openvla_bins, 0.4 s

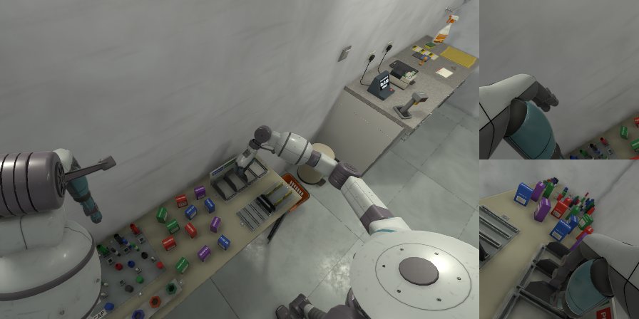R 15 66 1336, -14 58 80, -76 46 -46, 2, tips 21 47 153, 34 69 155, 9 69 154. L -356 74 545, -8 58 81, 63 66 -41, 119, tips 21 14 152, 30 -130 154, 6 -130 154. Base. Camera 1197, 8 -59 -81

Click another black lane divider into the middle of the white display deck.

128 136 139 128 124 131 0 128 128 128 128 128 128 128 128 128 128 128 128 128 128 128 255 128 128 128 128 128 128 128 128 128 128 128 128
